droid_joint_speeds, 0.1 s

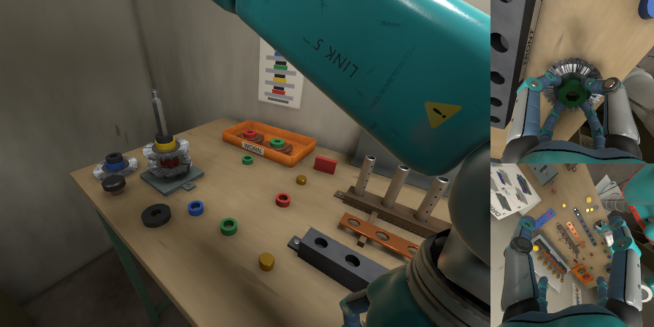R joints 131 73 -83 91 132 -115 -36, 354 -271 559, 0 0 -100, 0 100 0, 126, tips 0 -73 123, 72 0 123, 0 72 123, -72 0 123. L joints 89 8 -102 100 -99 63 -10, 274 -42 36, -1 1 -100, -51 -86 0, 37, tips 0 26 122, 30 0 123, 0 -25 122, -25 0 122. Torso joints 536. Base. Head 28 31. Camera 156 42 302, 75 40 -52, 47 -88 0

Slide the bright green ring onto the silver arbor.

[0.00, -0.01, 0.00, -0.01, 0.00, 0.00, 0.00, 0.00, 0.000, 0.000, 0.000, 0.000, 0.000, 0.000, 0.000, 0.000, 0.000, 0.000, 0.000, 0.000, 0.16, 0.58, 0.14, 0.53, 0.12, 0.08, 0.31, 0.82, 0.000, 0.000, 0.000, -0.011, 0.000, -0.004, 0.000, 0.011, -0.005, 0.016, 0.000, -0.006, 0.000, 0.000, 0.000, 0.00, 0.00, 0.00]
